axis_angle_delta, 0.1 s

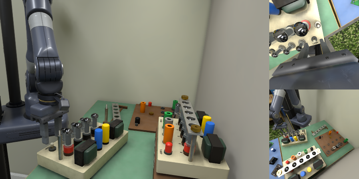R 73 -357 899, -1 0 -100, -78 -62 0, 41. Base. Camera 33 -991 1255, 44 85 -29, 89 -44 7

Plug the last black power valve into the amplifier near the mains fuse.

position: 1.3 0.2 4.8; rotation: -0.07 -0.16 0.98 1.6
base: 0.0 0.0 0.0
